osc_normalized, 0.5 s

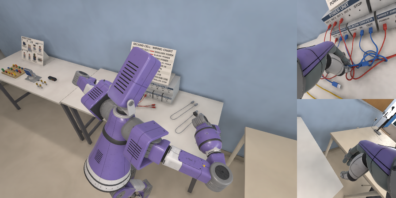R 467 -307 192, 7 6 -100, 78 -62 2, 25, tips 15 27 124, 24 67 125, 7 66 125, -10 41 66. L 329 422 75, 1 1 -100, -58 -82 -2, 0, tips 16 -44 124, 23 -52 125, 7 -49 125, -11 -43 55. Base. Camera -219 -502 1113, 48 54 -69, 72 -69 -3

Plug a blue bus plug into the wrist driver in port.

[0.000, 0.000, 0.000, 0.000, 0.000, 0.000, 0.46, 0.000, 0.000, 0.000, 0.000, 0.000, 0.000, 0.000, 0.000, 0.000, 0.000, 0.000, 0.000, -0.033, 0.045, 0.050, 0.000, 0.000, 0.000, 1.00, 0.000, 0.000, 0.000, 0.000, 0.000, 0.000, 0.000, 0.000, 0.000, 0.000, 0.000, 0.000, 0.000, 0.000, 0.000]
